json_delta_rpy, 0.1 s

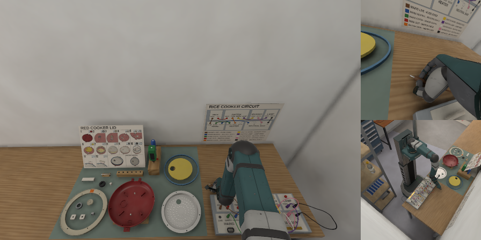R 553 31 -1, 20 36 -91, 88 -48 0, 1, tips 17 33 106, 19 55 108, 6 44 72. Base. Camera 24 182 1015, 74 8 -66, 10 -99 0

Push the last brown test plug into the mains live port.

{"arm": {"grip": 0.00, "middle": {"middle_x": 0.0, "middle_y": 0.1, "middle_z": -1.6}}}
